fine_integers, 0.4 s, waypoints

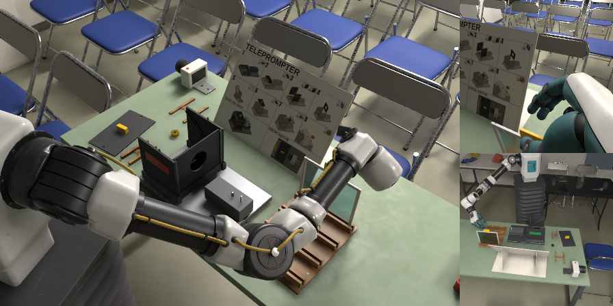R 541 -504 238, 20 59 -78, 97 -22 8, 30, tips 15 25 124, 23 70 125, 6 70 125, -10 40 66, -22 39 60. Base. Camera -340 -591 1067, 66 28 -69, 39 -92 0
54087,-50395,23845,-20676,-17037,-7907,3010,1511,2463,12418,2349,6969,12548,598,6979,12485,-1003,4030,6593,-2151,3878,5959,0,0,0

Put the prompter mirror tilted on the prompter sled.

53902,-53015,24035,-20988,-14762,-8381,3003,1455,2453,12413,2378,6880,12471,601,6979,12485,-1005,4030,6599,-2125,3880,5969,9,-12,0
